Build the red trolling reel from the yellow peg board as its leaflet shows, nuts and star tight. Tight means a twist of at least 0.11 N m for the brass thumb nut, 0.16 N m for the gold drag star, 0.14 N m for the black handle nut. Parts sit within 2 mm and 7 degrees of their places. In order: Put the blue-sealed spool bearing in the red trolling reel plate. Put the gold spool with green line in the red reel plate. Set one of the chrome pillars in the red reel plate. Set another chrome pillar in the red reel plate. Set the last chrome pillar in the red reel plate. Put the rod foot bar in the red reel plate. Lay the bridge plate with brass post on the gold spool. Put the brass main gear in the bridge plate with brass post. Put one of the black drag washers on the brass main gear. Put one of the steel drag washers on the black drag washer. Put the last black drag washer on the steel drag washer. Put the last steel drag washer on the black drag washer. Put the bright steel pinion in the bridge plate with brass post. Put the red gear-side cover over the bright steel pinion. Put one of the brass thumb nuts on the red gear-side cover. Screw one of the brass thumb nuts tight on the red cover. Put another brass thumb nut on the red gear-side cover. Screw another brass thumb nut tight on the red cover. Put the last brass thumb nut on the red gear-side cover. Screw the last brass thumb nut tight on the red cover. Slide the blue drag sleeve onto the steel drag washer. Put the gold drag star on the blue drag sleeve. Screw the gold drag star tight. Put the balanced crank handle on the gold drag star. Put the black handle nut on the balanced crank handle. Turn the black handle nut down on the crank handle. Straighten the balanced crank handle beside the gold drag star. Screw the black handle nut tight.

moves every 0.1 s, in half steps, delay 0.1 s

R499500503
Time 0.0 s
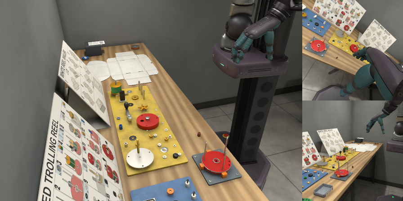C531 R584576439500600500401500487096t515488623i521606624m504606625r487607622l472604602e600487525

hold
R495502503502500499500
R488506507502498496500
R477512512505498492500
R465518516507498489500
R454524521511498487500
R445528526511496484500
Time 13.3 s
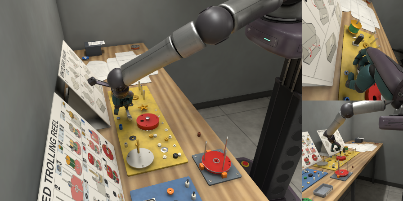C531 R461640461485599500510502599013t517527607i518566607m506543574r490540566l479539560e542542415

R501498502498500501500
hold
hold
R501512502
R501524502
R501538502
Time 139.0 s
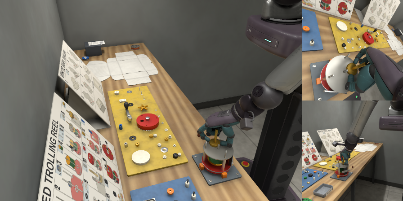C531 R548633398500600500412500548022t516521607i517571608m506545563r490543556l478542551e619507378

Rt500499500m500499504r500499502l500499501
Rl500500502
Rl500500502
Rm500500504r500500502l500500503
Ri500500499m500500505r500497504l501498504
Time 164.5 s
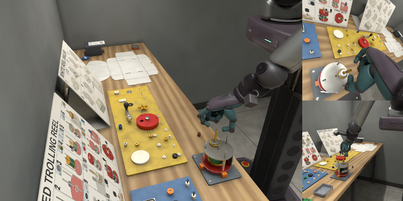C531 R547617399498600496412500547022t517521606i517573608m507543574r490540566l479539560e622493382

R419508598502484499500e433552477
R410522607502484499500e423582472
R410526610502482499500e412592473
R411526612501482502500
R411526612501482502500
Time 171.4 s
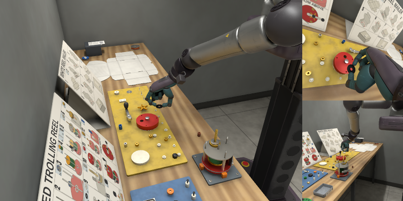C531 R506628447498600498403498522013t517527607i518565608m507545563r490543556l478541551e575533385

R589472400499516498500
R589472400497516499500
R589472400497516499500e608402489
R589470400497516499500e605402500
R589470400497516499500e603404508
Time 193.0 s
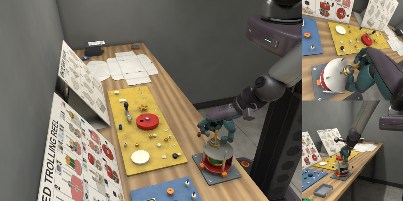C531 R548627398497600495412500548021t516522607i517572608m507544574r490540566l478539559e624503379

R501462502
R501474502
hold
hold
hold
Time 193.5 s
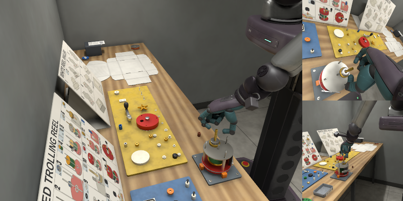C531 R548620398497600495412500548021t516522607i517572608m507544574r490540566l478539560e624496381

hold
Rt500499500i499501501
Rt501496506i498506508
Rt502486515i497518516
Rt500475516i499527514
Rt500473509i501522507
Rt499481502
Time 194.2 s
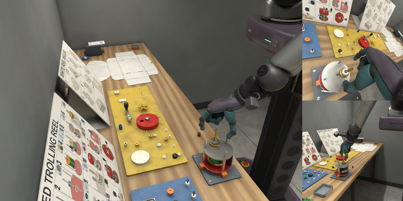C531 R548620398497600495412500548054t517502623i514597624m507544574r490540566l478539560e624496381

Rt498491499i501505499
Rt498496499
hold
Rt500502500i500499500
R497486502502500499500t500516502i500482502
R495468503t500516501
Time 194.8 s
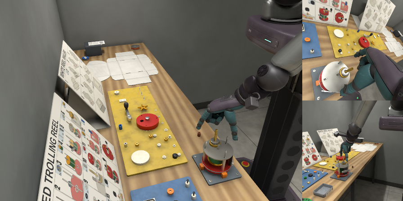C531 R548620398497600496412500548069t515490623i515604624m507544574r490540566l478539560e624496381

R472454508505496497500t500514501i500485501
R443452513510492494500t500510500i500489500
R407468520515488491500t500513500i500489500
R383492526520484490500t500512500i500489500e365486508
R370512529522482489500t500510500i500488500e355508507
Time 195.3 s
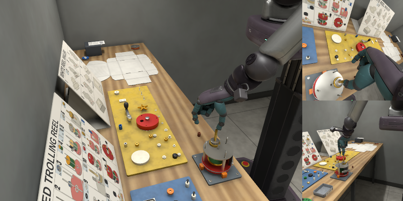C531 R538613400501600502410500544033t515513625i515578626m507544574r490540566l478539560e615488384

R367520531524482490500t500509500i500488500
R367522531524482490500t500509500i500494500
R367524531525482492500t500500499i500497499
R367524531525482492500t501512497i502485496m500500498r500500498l501500499
R369524530525482492500t500505500i500498500m499500500r500500499l501500500
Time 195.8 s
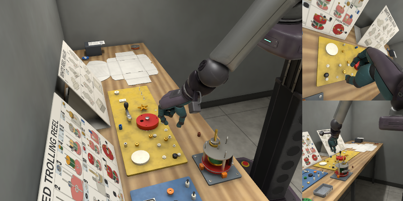C531 R511617406507598520405500532016t515524624i516566625m507544574r490540566l478539560e586492386

R369524530526482494500t501512498i501491498m500500499r500500499l500500499
R370524529525482495500t499499501i498506502m500500501r500500501l500500501
R375530528525482495500
R384540528523482496500
R405554524520486498500
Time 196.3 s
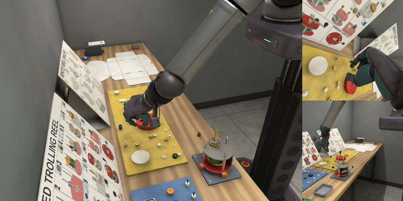C531 R483622413509592539402501520009t515530624i515563626m506544574r490540566l479539560e564503394

R433570517513490499500
R461572509507494500500
R483564506
R493544504
R499524503
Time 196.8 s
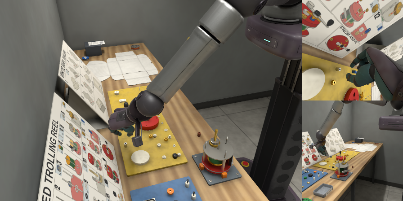C531 R472636416507588547401501514010t515529624i515564626m506544574r490540566l479539560e553520399

hold
hold
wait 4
R503496501
hold
hold
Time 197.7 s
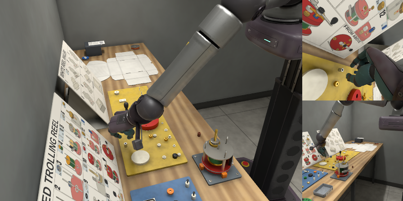C531 R471638416507588547401500514010t515529624i515564626m506544574r490540566l479539560e553523399

hold
R502502503
R502514503
R502528503e492528507
R504538502e490534511
R504538502e493534509
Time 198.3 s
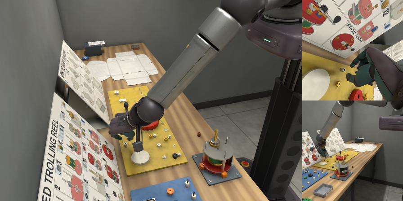C531 R472640416507588547401500514010t515529624i515564626m506544574r490540566l479539560e553525399

R501532502
R501522502
R501512502
hold
hold
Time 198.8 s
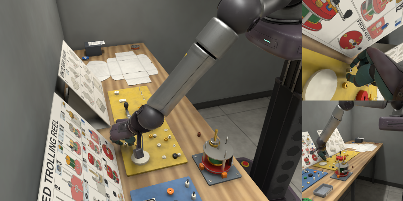C531 R472646416507588547401500514010t515529624i515564626m506544574r490540566l479539560e552531401

hold
Rt500505500i501494500
hold
Rt500505500i501493500
Rt500504500i501493500
Rt500501500i500497499
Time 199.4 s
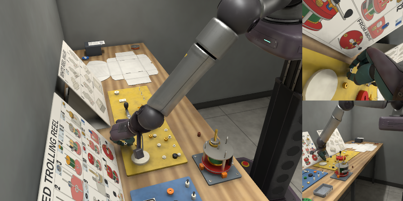C531 R472646416507588547401500514003t515533624i516558626m506544574r490540566l479539560e552531401

Rt501505498i501493497m500500498r500500498l500500499
Rt501507497i501493496m500500497r500500497l501500497
Rt501509497i501492497m500500497
Ri501493498m500500497r500500497l501501497
Rm500500497r500500497l501500497
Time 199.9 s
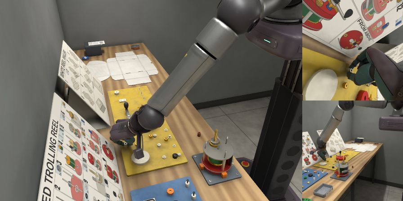C531 R472646416507588547401500514001t515534624i516556625m507544571r490540564l479539557e552531401

Rm500500497r500500497l500500498
Ri501492498m500500497r500500497l500500498
hold
R501492502m500500497r500501498l500501498
R501484502
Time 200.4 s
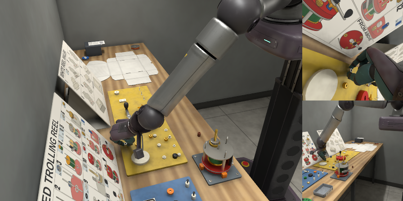C531 R472646416507588547401500514001t515534624i516556626m507544567r490540560l479540554e552531401

R503468501
R507454500500498500500t500507498m500500499r500501499l500501499
R520438495500496500500
R542424489500494500500
R572418480500490500500
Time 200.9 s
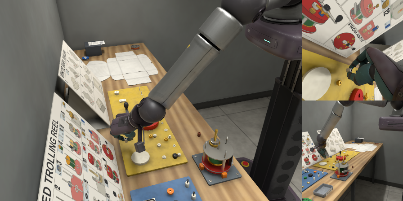C531 R473639415506588547401500513001t515534624i516556626m507544565r490541558l478541552e553525399

R599426471500486500500
R617436465500484500500
R625444463500482500500
R627446463500482500500
R627448463502482499500
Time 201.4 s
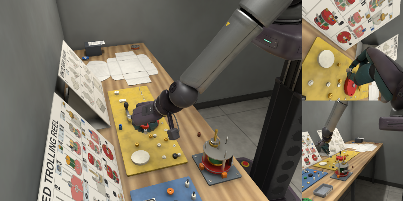C531 R494625408501588547400500502001t515534624i516556626m507544565r490541558l478541552e572508388

R627448463502482499500
R627448463502482499500e621442484
R627446463500482500500
R629446462500482500500
R626450462500482500500
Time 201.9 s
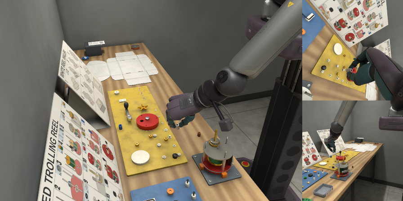C531 R520614400494588547401500489001t515534624i516556626m507544565r490541558l478541552e598496382

R626458462502482499500
R619478466501482497500t502507498r499501499
R608508470501484497500
R584540477500488500500
R556566485500492500500
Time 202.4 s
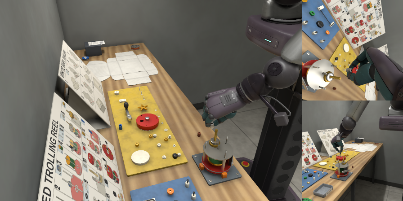C531 R544609392489588546403500476001t516534624i516556626m507544565r490542557l478541552e623488384

R530574491
R512568497
R503550501
hold
R499510503
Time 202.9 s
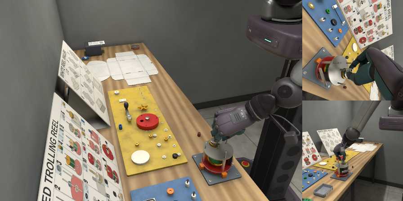C531 R549622391488588546404500474001t516534624i516556626m507544565r490542557l478541552e630501381

hold
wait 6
R501502502499500503500
R501504502
R501506502
R499504503499500503500
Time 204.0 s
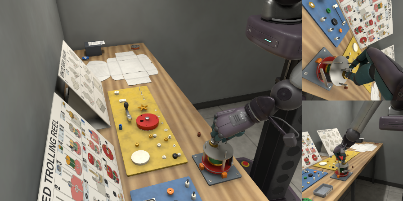C531 R549623391487588546404500474001t516534624i516556626m507544565r490542557l478541552e631503380

R499504505
R499504505
R500504504t500507499
R501504502
hold
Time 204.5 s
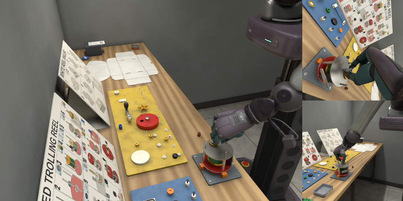C531 R549624391486588546404498474001t516534624i516556626m507544565r490542557l478541552e632505380

hold
R501500502
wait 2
R501510502
R501518502
R501522502
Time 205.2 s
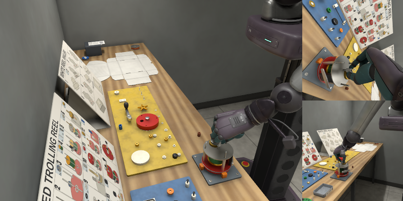C531 R549625391486588545404498474002t515534625i516556626m507544565r490542557l478541552e632506380

R501516502
R501510502
hold
hold
hold
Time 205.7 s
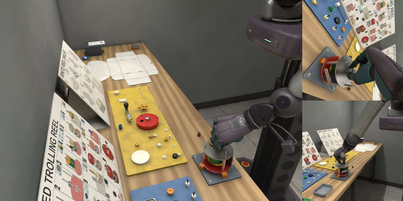C531 R549628391486588546404498474001t515534625i516556626m507544565r490542557l478541552e632509379

Rt501506498i501494498
Rt500502499i500498499
Rt500499500i500501500
Rt500497500i500503500
R499498503t500495500i499505500
Rt500495500i499508499m500499503r500499504l500500502
Rt500499500i499505500m500498504l500500503
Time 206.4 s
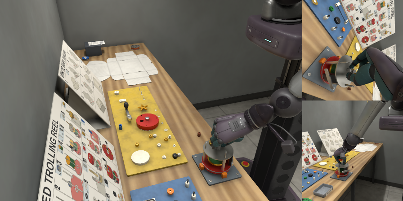C531 R549628391486588545404498474008t515530625i516560626m507544565r490542557l478541552e632509379

Ri500502500m500498505l500499503
Rm500499504r500500502l500499502
Rr500500502l501498504
Rt500501500m500500502
Rm500500502r500500502
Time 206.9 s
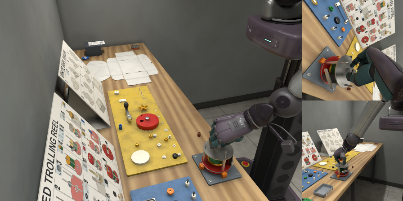C531 R549628391486588546404498474008t515530625i515564626m507542571r490541562l478539557e632509379

Rr500500502l501500502
Rm499501501r500500502
Rm499501501l500500501
R501490502r500499501e491486501
R501474502m500501501
R501462502m500501501
R501456502
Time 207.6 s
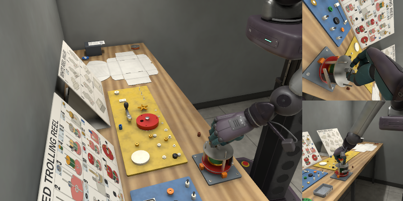C531 R549626391486588546404498474008t515530625i515564626m506543574r490540566l478539560e632507380

R499464503
hold
hold
hold
hold
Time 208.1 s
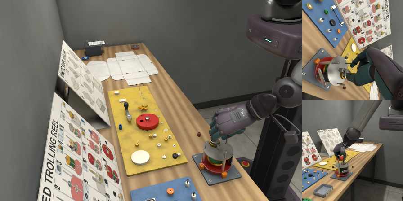C531 R549621391486588545404498474008t515530625i515564626m506544574r490540566l478539560e631501381

hold
Rt500495501i500506501m500500504
Rt500483502i500519502m499504521
Rt500469501i502531501m498527543
Rt500465498i505532498m499552545
Rt500474496i507522496m500552526
Ri506511497m502537507
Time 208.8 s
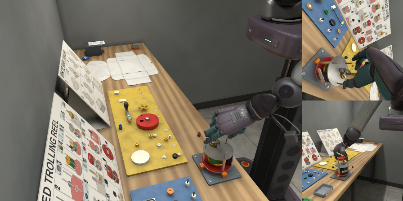C531 R549621391486588545404498474065t515501626i518595627m504568618r490540566l478539560e631501381

Rm502517500
hold
hold
R491488512497498499500
R479480527495496499500
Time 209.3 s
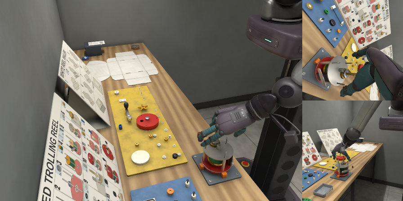C531 R549621391486588546404498474096t515488623i523603625m506606626r490540566l478539560e631501381

R452482552488492496500
R431494576483490494500
R413504596479488492500
R404508604477486493500
R400506606476486491500
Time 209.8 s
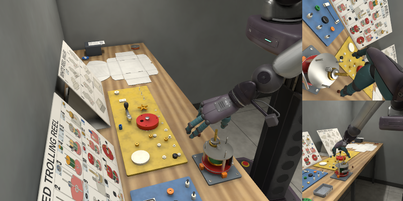C531 R539619401487592538405499469096t515488623i523603625m506606626r490540566l478539560e634511380

R400508606476484491500e408660490
R400508606476484491500e367640500
R400510609476484491500e339622512
R400510609475484489500e302574523
R401512608477484488500e270520540
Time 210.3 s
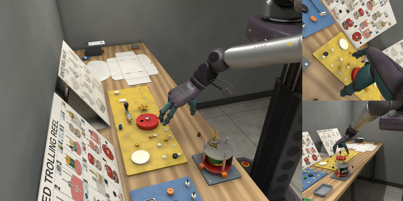C531 R518621422490597521409500459096t515488623i523603625m506606626r490540566l478539560e614542378

R400512609477486488500e262490561
R400512606477486488500e281494582
R412526599479488489500e322518595
R429540584483490491500e367536594
R456550554
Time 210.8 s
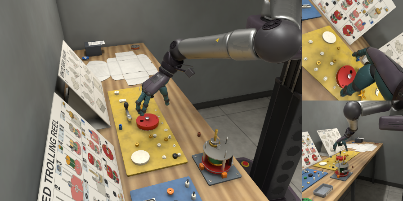C531 R498625443498600505413501450096t515488623i523604625m506606626r490540566l478539560e569545390

R478548529495496499500
R493534511
hold
R499506503
hold
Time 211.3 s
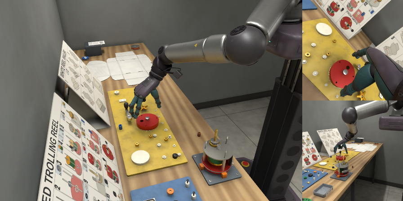C531 R492633450500600500415500447096t515488623i523604625m506606626r490540566l478539560e559551400

hold
hold
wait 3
R503512501
R504526502
R504538502e491510512
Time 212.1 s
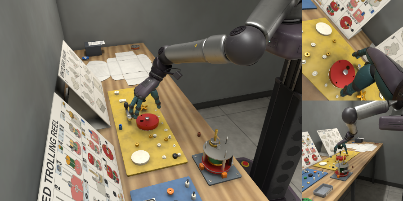C531 R492634450500600500415500447096t515488623i523604625m506606626r490540566l478539560e559551400

R502542503e482496513
R501538502
R503534501
R503524501
R503518501
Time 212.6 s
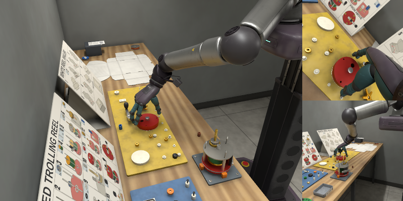C531 R492642450500600500415500447096t515488623i523604625m506606626r490540566l478539560e557552402

R501510502
hold
hold
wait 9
Rt500508502i500496501m500496500
Rt500510502i500495501m500495500
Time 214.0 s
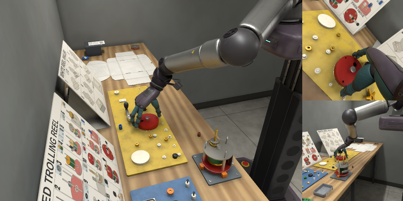C531 R492645450500600500415500447096t515488623i523604625m506606626r490540566l478539560e556553402

Ri500497500
Rt500501501i500504499m500496500
Rm500496500
Rm500496500
Rt500501500m500496499
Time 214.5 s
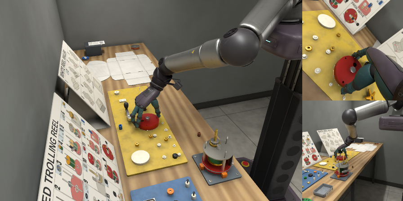C531 R492644450500600500415500447094t515492624i523602626m506599626r490540566l478539560e556553402

Rt500506502i500498501m500498500
Rt500513503i500495502m500495501r500500498l501501498
Rt501520503i500492502m500492500r500500497
Rm500491500l501500497
Rr500500497l501500497
Rt500517502r500500497
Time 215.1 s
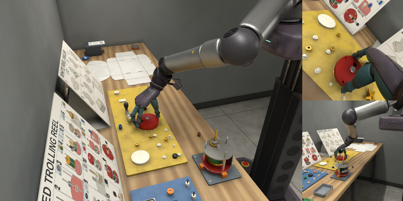C531 R492644450500600500415500447090t515494625i524600626m506598625r490540563l479539557e556553402

Rl500500498
Rr500501497l500500498
hold
Rr500501497l500501498
R502496503
R502490503
R501482502r500501498l500501498
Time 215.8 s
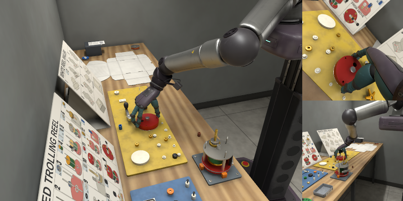C531 R492644450500600500415500447090t515494625i524600626m506598625r490541558l478540553e556553402

R501476502
R502468499500502500500
R503456498e505476485
R514440489500510500500e518460471
R532424472500524500500e543438447
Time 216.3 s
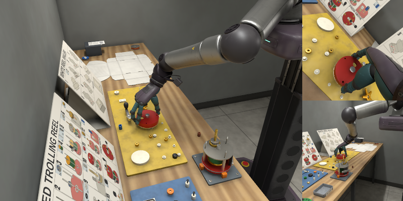C531 R492640450500600500415500448089t515494625i524599626m506598625r490542556l478541551e557550401

R551418449498540501500e575416423
R571426427500556500500e609398409
R584438415500566500500e634378408
R593446410499572498500e645362423
R597448409499574498500e647348445
